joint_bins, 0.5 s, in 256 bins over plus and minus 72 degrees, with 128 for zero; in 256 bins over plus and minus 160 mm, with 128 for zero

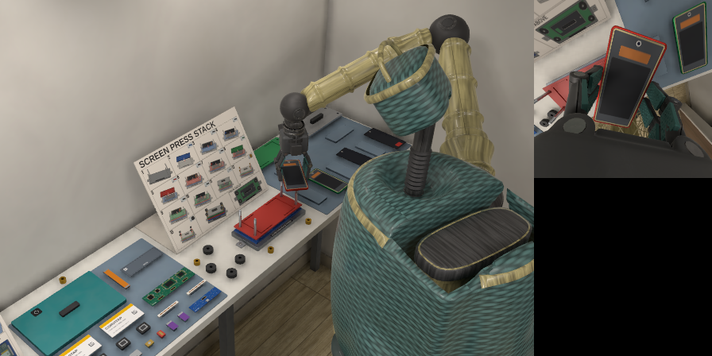R joints 122 34 57 120 107 67 98, 609 -69 141, 0 -1 -100, -39 -92 1, 71. Torso joints 643. Base. Camera -717 854 1306, 68 -43 -59, -52 -85 1

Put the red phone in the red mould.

132 111 127 127 135 119 200 134 128 128 128 128
